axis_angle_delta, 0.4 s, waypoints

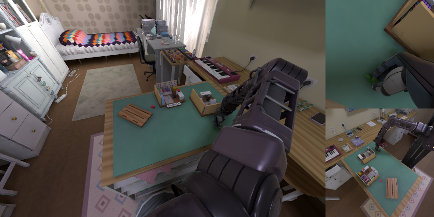R 206 -570 31, -51 28 -81, 71 -39 -58, 6, tips 12 30 104, 20 48 105, 5 49 105, -9 35 47, -18 36 43. Base. Head -38 46. Camera 113 -54 602, 55 -43 -72, -62 -79 0

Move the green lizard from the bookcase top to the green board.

position: -0.1 -0.1 -0.5; gripper: 0.0; thumb: 0.1 1.1 -0.4; index: -0.1 -0.6 -0.2; middle: 0.0 -0.5 -0.2; ring: 0.0 0.0 0.0; little: 0.0 0.0 0.0
base: 0.0 0.0 0.0
